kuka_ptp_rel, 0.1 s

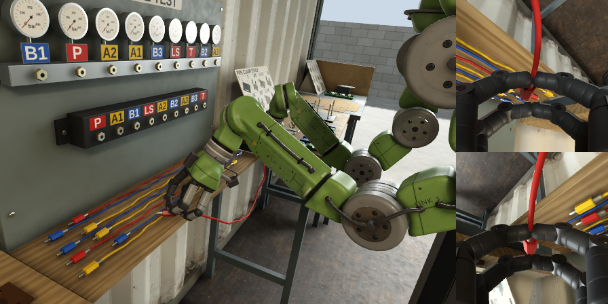R joints 3 -10 28 109 111 129 78, 494 -311 80, 36 -39 -85, 74 68 0, 0, tips 18 -6 131, 18 7 131, -18 6 131, -18 -6 131. L joints -12 -35 72 77 113 118 103, 496 227 81, 37 39 -84, -73 68 -1, 0, tips 18 7 131, 18 -7 131, -18 -5 131, -18 6 131. Torso joints 661. Base. Camera 176 708 452, 37 -86 -36, -90 -43 10

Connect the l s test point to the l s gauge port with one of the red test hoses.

R: PTP_REL {A1 -1.24, A2 -1.14, A3 3.53, A4 0.76, A5 -1.88, A6 3.66, A7 -5.18}
R: SET_thumb({thumb_x 0.0, thumb_y 1.5, thumb_z -1.0})
R: SET_index({index_x 0.0, index_y -2.0, index_z -1.5})
R: SET_middle({middle_x 0.0, middle_y -2.0, middle_z -2.0})
R: SET_ring({ring_x 0.0, ring_y 2.0, ring_z -2.0})
L: PTP_REL {A1 -1.17, A2 -1.19, A3 2.34, A4 1.11, A5 -0.52, A6 1.52, A7 -3.70}
L: SET_index({index_x 0.0, index_y 1.5, index_z -1.0})
L: SET_middle({middle_x 0.0, middle_y 1.6, middle_z -1.6})
L: SET_ring({ring_x 0.0, ring_y -1.5, ring_z -1.0})
